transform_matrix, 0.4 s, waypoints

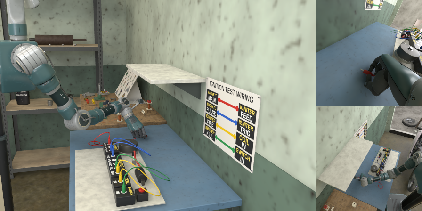R 611 -166 5, 37 -9 -92, -20 -98 1, 0, tips 17 35 106, 19 57 107, 6 44 64, -9 40 58, -21 40 52. Base. Camera -232 -1448 584, 57 78 -25, 81 -59 2
matrix: 0.905 -0.204 0.373 0.611 -0.184 -0.979 -0.090 -0.166 0.384 0.013 -0.923 0.005; gripper: 0.000; thumb: 0.017 0.035 0.106; index: 0.019 0.057 0.107; middle: 0.006 0.044 0.064; ring: -0.009 0.040 0.058; little: -0.021 0.040 0.052
base: 0.000 0.000 0.000

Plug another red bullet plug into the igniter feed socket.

matrix: 0.933 -0.031 0.358 0.607 0.038 -0.982 -0.184 -0.174 0.358 0.186 -0.915 0.068; thumb: 0.019 0.042 0.103; index: 0.020 0.049 0.103; middle: 0.006 0.044 0.063; ring: -0.010 0.041 0.057; little: -0.021 0.041 0.052
